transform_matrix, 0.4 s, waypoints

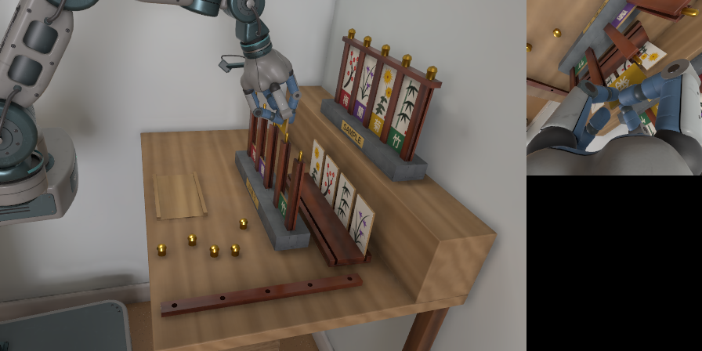R 614 -121 255, 41 -1 -91, 91 -8 41, 0, tips 0 -1 152, 21 0 125, 0 17 161, -21 0 125. Base. Camera 250 -878 595, 35 79 -50, 93 -36 9
matrix: 0.076 0.910 0.408 0.614 0.997 -0.079 -0.009 -0.121 0.024 0.407 -0.913 0.255; gripper: 0.000; thumb: 0.000 -0.001 0.152; index: 0.021 0.000 0.125; middle: 0.000 0.017 0.161; ring: -0.021 0.000 0.125
base: 0.000 0.000 0.000

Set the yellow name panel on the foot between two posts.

matrix: 0.077 0.909 0.410 0.614 0.997 -0.082 -0.006 -0.122 0.028 0.409 -0.912 0.241; thumb: 0.000 0.000 0.152; middle: 0.000 0.013 0.159
base: 0.000 0.000 0.001
